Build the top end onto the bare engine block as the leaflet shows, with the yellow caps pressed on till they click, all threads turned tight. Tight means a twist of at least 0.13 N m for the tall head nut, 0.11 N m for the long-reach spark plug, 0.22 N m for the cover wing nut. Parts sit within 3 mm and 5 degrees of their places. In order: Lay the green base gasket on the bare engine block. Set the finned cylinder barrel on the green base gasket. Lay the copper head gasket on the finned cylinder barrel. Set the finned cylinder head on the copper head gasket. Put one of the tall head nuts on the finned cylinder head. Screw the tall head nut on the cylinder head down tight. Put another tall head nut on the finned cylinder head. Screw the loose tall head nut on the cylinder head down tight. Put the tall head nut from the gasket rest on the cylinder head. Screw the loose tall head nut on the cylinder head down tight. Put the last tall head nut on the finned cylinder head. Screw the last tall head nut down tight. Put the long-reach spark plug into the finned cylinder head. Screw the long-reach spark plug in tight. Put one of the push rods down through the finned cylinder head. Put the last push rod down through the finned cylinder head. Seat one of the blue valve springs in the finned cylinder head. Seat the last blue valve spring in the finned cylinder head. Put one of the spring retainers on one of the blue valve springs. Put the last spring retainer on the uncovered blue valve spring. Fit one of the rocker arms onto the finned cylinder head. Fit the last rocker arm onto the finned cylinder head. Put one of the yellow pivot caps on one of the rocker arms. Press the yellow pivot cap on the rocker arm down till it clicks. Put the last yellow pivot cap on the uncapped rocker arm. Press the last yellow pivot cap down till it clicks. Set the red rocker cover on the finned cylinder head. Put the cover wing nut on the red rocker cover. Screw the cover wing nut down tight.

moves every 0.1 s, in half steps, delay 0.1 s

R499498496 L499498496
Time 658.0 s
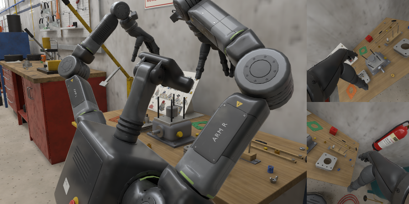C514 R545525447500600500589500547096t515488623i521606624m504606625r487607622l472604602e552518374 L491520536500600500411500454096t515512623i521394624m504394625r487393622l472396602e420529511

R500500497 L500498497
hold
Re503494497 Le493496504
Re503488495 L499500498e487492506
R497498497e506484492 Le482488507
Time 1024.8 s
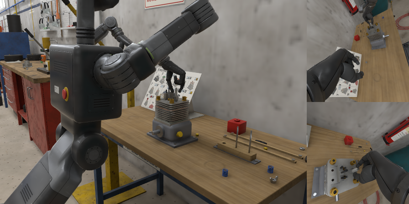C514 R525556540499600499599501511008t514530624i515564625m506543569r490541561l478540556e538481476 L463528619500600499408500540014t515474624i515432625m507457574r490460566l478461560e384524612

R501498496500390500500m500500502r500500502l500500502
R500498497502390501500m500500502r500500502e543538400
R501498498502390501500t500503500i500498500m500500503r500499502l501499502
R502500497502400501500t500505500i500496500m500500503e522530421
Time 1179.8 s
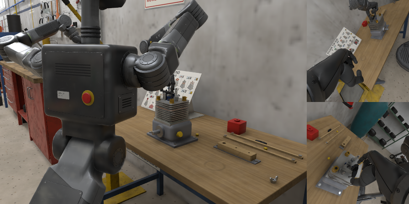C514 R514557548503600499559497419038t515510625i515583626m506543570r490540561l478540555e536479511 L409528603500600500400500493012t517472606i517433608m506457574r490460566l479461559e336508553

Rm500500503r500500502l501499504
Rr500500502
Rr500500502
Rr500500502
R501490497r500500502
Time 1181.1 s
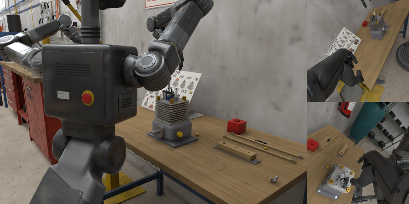C514 R528527545503600499560497420039t515510625i515584626m506543574r490540566l479539559e539466495 L409528603500600500400500493012t517472606i517433608m506457574r490460566l479461559e336508553

R608468476e527484447
R617484474500498500500e541500451
R618496474e548512457
R618500474e547518459
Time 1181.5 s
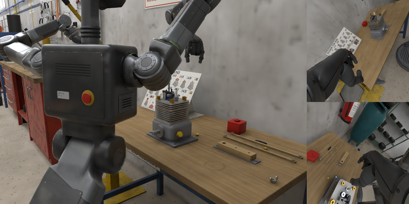C514 R547523541502600499560498420039t515510625i515584626m506543574r490540566l479539559e544464487 L409528603500600500400500493012t517472606i517433608m506457574r490460566l479461559e336508553

R618504474e544520463
R614514474500498500500
R610530475
R602552477
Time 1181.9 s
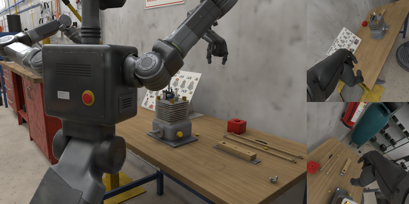C514 R571525536502600499561498421039t515510625i515584626m506543574r490540566l479539559e554469480 L409528603500600500400500493012t517472606i517433608m506457574r490460566l479461559e336508553

R589574481
R576588483501498497500
R564596485e543556492
R557600485500498500500e546568493
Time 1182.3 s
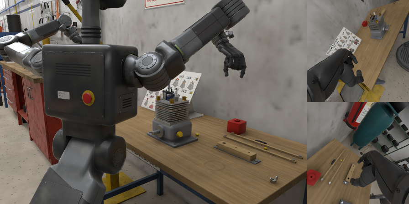C514 R589540532502600499562498421039t515510625i515584626m506543574r490540566l479539559e563477476 L409528603500600500400500493012t517472606i517433608m506457574r490460566l479461559e336509553

R557602485e544574494
R560602486e540580496
R558602487502498499500e536580496
R557600485e529574495
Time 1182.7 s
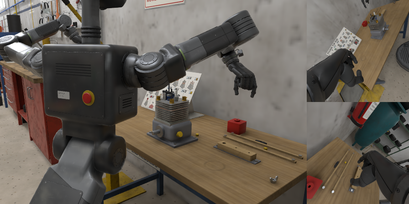C514 R600561530502600498562498422039t515510625i515584626m506543574r490540566l479539559e571492476 L409528603500600500400500493012t517472606i517433608m506457574r490460566l479461559e336508553

R557600485e524576499
R557600485e520572504
R556602488e512572505
R554600487500498500500e507568514
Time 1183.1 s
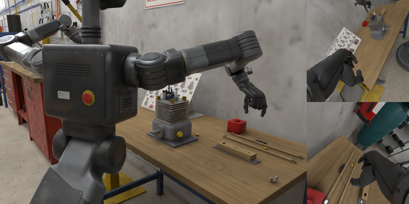C514 R612582527502600498563498422039t515510625i515584626m506543574r490540566l479539559e576507476 L409528603500600500400500493012t517472606i517433608m506457574r490460566l479461559e336508553

R548594488e503566512
R536580491e500558509
R520564495
R506542499
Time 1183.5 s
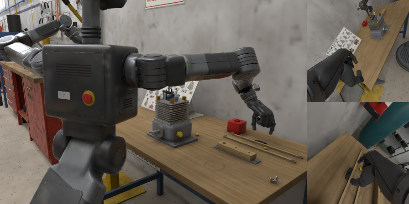C514 R621601525501600498563498422039t515510625i515584626m506543574r490540566l479539559e577521478 L409528603499600500400499493012t517472606i517433608m506457574r490460566l479461559e336509553

hold
R499504498
hold
hold
hold
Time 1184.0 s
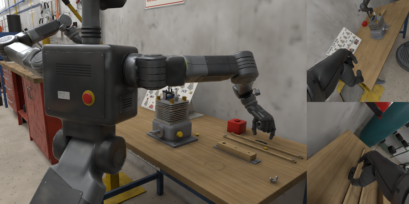C514 R622605525502600498563498423039t515510625i515584626m506543574r490540566l479539559e577524480 L409528603500600500400500493012t517472606i517433608m506457574r490460566l479461559e336509553

R497496499
R496496500
hold
hold
hold
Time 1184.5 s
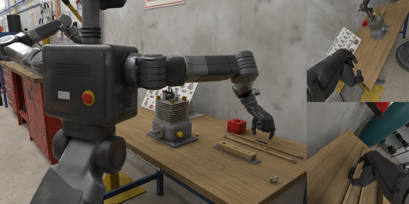C514 R621605525502600498563498423039t515510625i515584626m506543574r490540566l479539559e577524480 L409528603499600500400499493012t517472606i517433608m506457574r490460566l479461559e336509553

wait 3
R498516501501498502500
R495532504501496502500
R495538504
R498530501502498499500
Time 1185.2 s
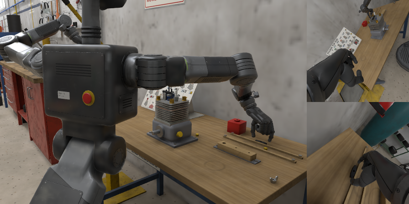C514 R621609526501600499565498424039t515510625i515584626m506543574r490540566l479539559e576526481 L409528603499600500400499493012t517472606i517433608m506457574r490460566l479461559e336509553

R499516498
hold
hold
Rt500502500i500498500
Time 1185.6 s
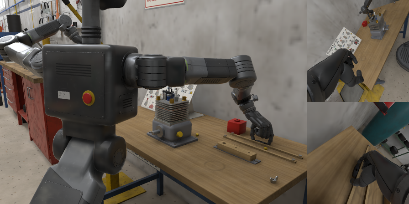C514 R621612526501600499565499424039t515510625i515584626m506543574r490540566l479539559e576528481 L409528603499600500400499493012t517472606i517433608m506457574r490460566l479461559e336509553

Rt500504500i500496500
Ri500496500
Rt500504500i500495500
Ri500495500
Rt500503500i500495500
